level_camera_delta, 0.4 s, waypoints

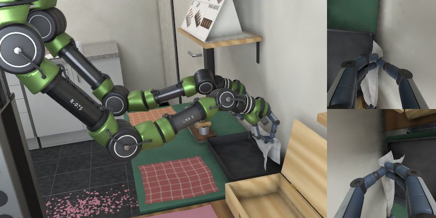R 320 548 1044, 49 87 8, -85 50 -14, 0, tips 0 2 142, 12 15 146, -12 17 145. L 285 547 1249, 49 87 8, 85 -50 16, 0, tips 0 -3 142, 12 -15 145, -12 -17 145. Base. Camera 695, -4 37 93, 100 10 0

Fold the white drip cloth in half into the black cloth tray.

R511509501t500509495i500491497m500494498 L497512500501501499500t500492495i500509497m500505499 B500500500
